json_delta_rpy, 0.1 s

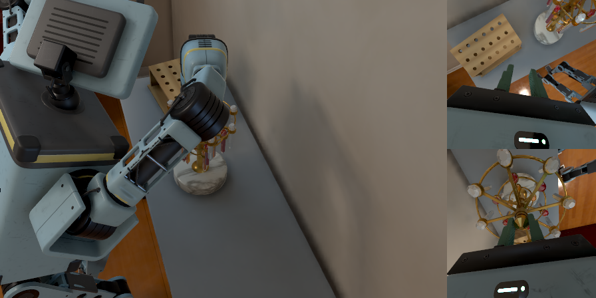R 483 -3 315, -1 0 -100, -96 27 1, 28. L 424 309 344, 28 -34 -90, -79 -62 0, 33. Base. Camera -11 -860 1220, 38 56 -74, 85 -52 5

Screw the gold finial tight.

{"right": {"position": {"x": -0.8, "y": 0.6, "z": 0.0}, "grip": 0.45}}
